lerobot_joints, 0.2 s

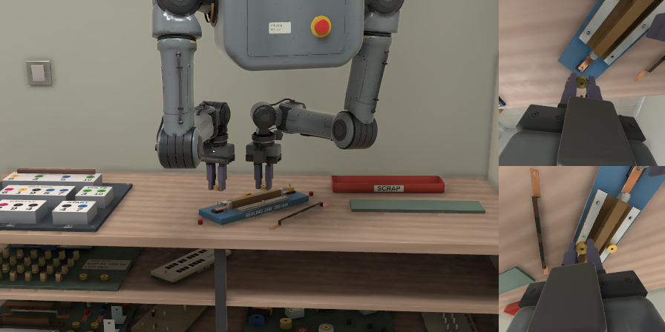R joints -3 -6 -18 94 -66 -98 -63, 331 -33 86, 0 0 -100, 55 84 0, 20. L joints -15 4 -21 111 -15 -96 0, 309 111 101, 0 0 -100, -59 -80 0, 21. Torso joints 635. Base. Camera -1661 488 713, 94 -23 -27, -24 -97 -1
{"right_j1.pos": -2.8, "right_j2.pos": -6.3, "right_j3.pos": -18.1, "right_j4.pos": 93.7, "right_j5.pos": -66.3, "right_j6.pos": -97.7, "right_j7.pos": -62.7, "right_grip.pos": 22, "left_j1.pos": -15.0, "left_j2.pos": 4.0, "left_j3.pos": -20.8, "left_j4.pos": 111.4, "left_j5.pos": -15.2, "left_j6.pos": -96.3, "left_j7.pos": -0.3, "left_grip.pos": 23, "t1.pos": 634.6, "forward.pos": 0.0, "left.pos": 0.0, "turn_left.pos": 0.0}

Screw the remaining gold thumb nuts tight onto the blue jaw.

{"right_j1.pos": -1.5, "right_j2.pos": -4.9, "right_j3.pos": -20.2, "right_j4.pos": 91.9, "right_j5.pos": -65.7, "right_j6.pos": -95.6, "right_j7.pos": -61.3, "right_grip.pos": 0, "left_j1.pos": -14.4, "left_j2.pos": 4.1, "left_j3.pos": -20.9, "left_j4.pos": 110.0, "left_j5.pos": -15.1, "left_j6.pos": -95.2, "left_j7.pos": -0.1, "left_grip.pos": 0, "t1.pos": 634.8, "forward.pos": 0.1, "left.pos": -0.1, "turn_left.pos": 0.0}
